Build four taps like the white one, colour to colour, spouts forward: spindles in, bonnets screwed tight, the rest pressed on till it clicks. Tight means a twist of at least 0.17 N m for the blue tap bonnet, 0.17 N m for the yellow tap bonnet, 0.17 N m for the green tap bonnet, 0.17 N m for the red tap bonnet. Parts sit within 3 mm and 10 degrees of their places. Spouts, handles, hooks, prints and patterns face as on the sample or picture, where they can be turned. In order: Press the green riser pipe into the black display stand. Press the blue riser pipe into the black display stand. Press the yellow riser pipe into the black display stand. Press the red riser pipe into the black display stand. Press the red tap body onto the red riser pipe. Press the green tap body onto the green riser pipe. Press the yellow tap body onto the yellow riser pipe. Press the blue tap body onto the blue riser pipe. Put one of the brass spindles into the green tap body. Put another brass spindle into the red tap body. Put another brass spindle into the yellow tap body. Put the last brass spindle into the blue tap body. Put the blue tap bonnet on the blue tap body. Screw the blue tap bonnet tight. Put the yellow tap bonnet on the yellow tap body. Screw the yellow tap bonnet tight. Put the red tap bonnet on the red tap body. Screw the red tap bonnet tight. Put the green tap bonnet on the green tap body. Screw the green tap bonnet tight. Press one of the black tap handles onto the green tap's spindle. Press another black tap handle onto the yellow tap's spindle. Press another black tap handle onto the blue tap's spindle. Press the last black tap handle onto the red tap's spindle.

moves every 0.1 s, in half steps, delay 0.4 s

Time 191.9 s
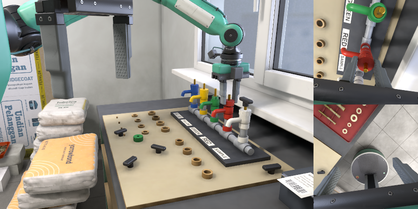C517 R480519331500600499459499409110e415474264 L556563462500600500598500522033e479462490

L496500500502618502500e506520505
L496500500502618500500
L496500500502616500500
L496500500502616502500
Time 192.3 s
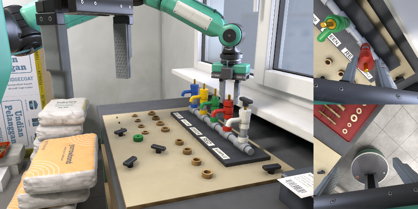C517 R480519331500600499459499409110e415474264 L556563462501600500578499437033e478468497

L496500500502616502500
L496500500502618500500
L496500500502618500500e505500490
L496500500502616498500
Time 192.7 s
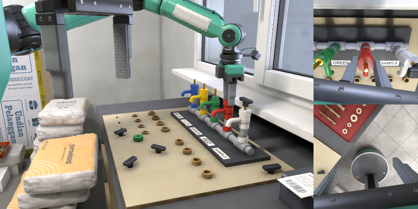C517 R480519331500600499459499409110e415474264 L556563462501600499500499400033e477472500

L498500500502616498500e507500491
L498500500502618500500e507498489
L498500500502618500500
L498500500500616498500e505500494
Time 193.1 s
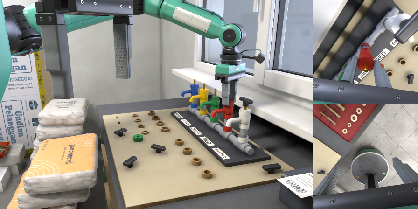C517 R480519331500600499459499409110e415474264 L556563462500600499422499438033e477475501

L496500500500616498500
L496500500502618498500e504506496
L498500500500618500500e505498490
L498500500500616500500
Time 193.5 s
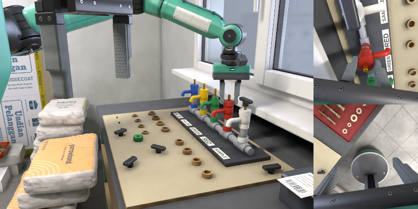C517 R480519331500600499459499409110e415474264 L556563462500600500402500522033e478475501

L496500498500608500500
L496500500500568500500
hold
hold
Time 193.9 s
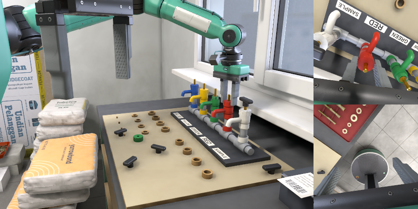C517 R480519331500600499459499409110e415474264 L556563462500600500456500590033e477474501

L496500498500500500500
L498498500
hold
hold
